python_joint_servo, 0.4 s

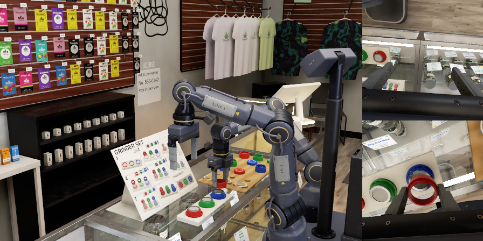R joints -12 44 45 89 -42 80 -96, 402 48 85, 0 0 -100, -26 -97 0, 55. L joints -23 0 -46 60 -20 111 -32, 309 472 323, 0 0 -100, 0 100 0, 110. Torso joints 536. Base. Camera -368 1510 748, 54 -81 -23, -83 -55 0
right.servo_j([-0.211, 0.763, 0.789, 1.559, -0.737, 1.397, -1.683])
right.gripper.move(0.055)
left.servo_j([-0.405, -0.002, -0.805, 1.040, -0.349, 1.940, -0.554])
left.gripper.move(0.110)
torso.move(0.536)
base.move(0.000, 0.000, 0.000)

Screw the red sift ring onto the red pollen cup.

right.servo_j([-0.471, 1.090, 0.869, 1.156, -0.893, 1.563, -2.396])
right.gripper.move(0.045)
left.servo_j([-0.405, -0.002, -0.806, 1.039, -0.348, 1.941, -0.555])
